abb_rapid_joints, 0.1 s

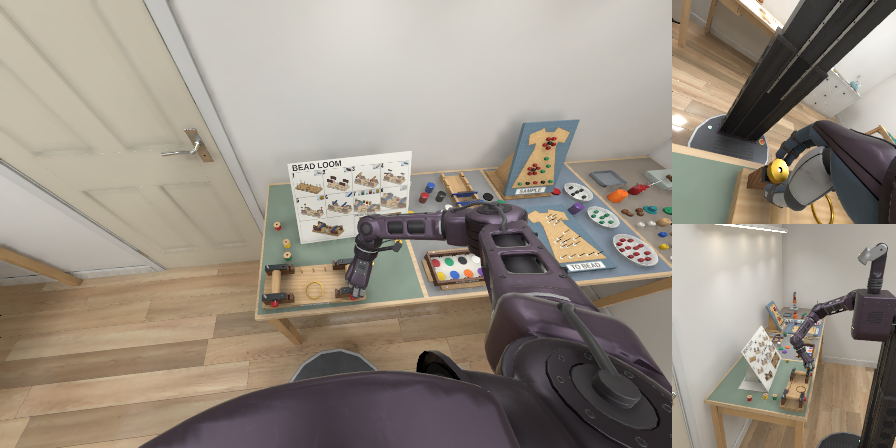R joints 61 37 -104 86 106 -67 -112, 341 -118 89, 0 0 -100, -88 47 0, 31, tips 13 17 104, 20 61 105, 5 60 105, -8 33 55, -18 32 50. Torso joints 836. Base. Head -8 55. Camera 123 -13 746, 57 -8 -82, -14 -99 0
MoveAbsJ [61.1,36.5,-104.2,85.7,106.5,-67.1,-111.9], vmax, fine, tool0;
g_MoveTo 30.6;
Set_thumb [12.7,17.4,104.4];
Set_index [19.8,60.8,105.1];
Set_middle [5.5,60.4,105.1];
Set_ring [-8.2,33.4,55.1];
Set_little [-18.2,32.4,50.2];
Set_torso [836.0];
Set_base [0.0,0.0,0.0];
Set_head [-8.1,55.0];

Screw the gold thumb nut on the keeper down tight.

MoveAbsJ [61.0,36.6,-104.1,85.7,106.5,-66.9,-111.7], vmax, fine, tool0;
g_MoveTo 24.5;
Set_thumb [12.7,22.4,104.4];
Set_index [19.8,56.8,105.1];
Set_middle [5.5,55.4,105.1];
Set_little [-18.0,32.9,49.8];
Set_base [0.0,0.1,0.0];
Set_head [-8.2,54.9];
